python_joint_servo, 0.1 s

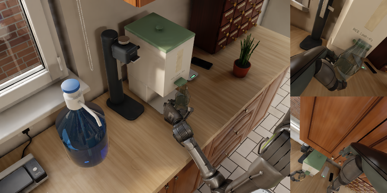R joints 147 17 6 15 -113 17, 592 -44 1751, 0 0 -100, 100 0 0, 114, tips 18 -13 147, 25 124 148, 5 125 149, -15 125 145, -33 123 122. L joints 8 2 118 37 -66 43, 604 93 971, 19 -86 -47, -98 -22 0, 68, tips 17 -11 148, 24 -98 149, 4 -97 149, -15 -91 145, -32 -93 130. Torso joints 795. Camera 57 865 2015, 50 -48 -72, -69 -72 -1
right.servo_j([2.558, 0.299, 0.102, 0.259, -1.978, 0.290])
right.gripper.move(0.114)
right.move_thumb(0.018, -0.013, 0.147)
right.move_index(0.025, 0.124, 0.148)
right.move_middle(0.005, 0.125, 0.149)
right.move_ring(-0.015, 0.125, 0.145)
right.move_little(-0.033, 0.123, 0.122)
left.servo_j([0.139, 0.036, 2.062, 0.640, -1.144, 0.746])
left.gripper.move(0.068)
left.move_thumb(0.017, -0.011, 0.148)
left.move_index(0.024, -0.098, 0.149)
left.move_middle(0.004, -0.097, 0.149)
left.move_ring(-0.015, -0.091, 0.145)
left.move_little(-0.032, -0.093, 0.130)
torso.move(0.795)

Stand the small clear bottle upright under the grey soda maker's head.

right.servo_j([2.563, 0.299, 0.090, 0.258, -1.972, 0.288])
left.servo_j([0.102, 0.129, 2.158, 0.565, -1.118, 0.928])
left.gripper.move(0.054)
left.move_thumb(0.020, -0.035, 0.146)
left.move_index(0.024, -0.083, 0.148)
left.move_middle(0.005, -0.088, 0.148)
left.move_ring(-0.015, -0.089, 0.145)
left.move_little(-0.032, -0.094, 0.130)
